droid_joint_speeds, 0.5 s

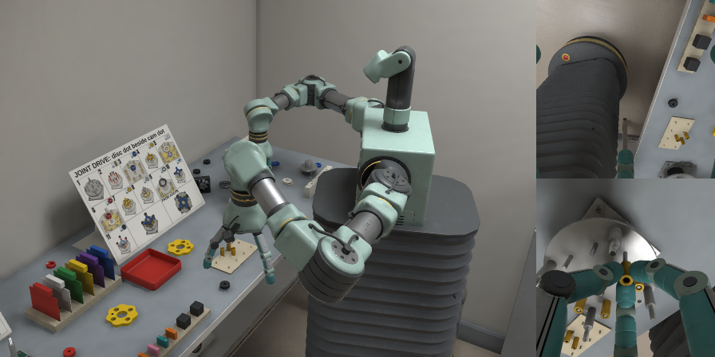R joints 88 54 -89 120 -127 108 41, 425 -252 113, 0 0 -100, -99 17 0, 6, tips 0 -11 146, 10 6 146, -9 6 146. L joints 110 78 -82 124 -126 141 15, 330 390 268, 1 0 -100, 94 34 0, 142, tips 0 82 147, 71 -41 147, -71 -41 147. Torso joints 339. Base. Camera 118 1382 1004, 15 -87 -47, -99 -17 1

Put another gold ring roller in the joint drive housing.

[-0.05, -0.01, -0.01, 0.00, -0.04, -0.04, 0.02, 1.00, 0.000, 0.000, 0.000, 0.000, 0.000, 0.000, 0.000, 0.000, 0.000, 0.00, 0.00, 0.00, 0.00, 0.00, 0.00, 0.00, 0.00, 0.000, 0.000, 0.000, 0.000, 0.000, 0.000, 0.000, 0.000, 0.000, 0.000, 0.000, 0.000, 0.000]
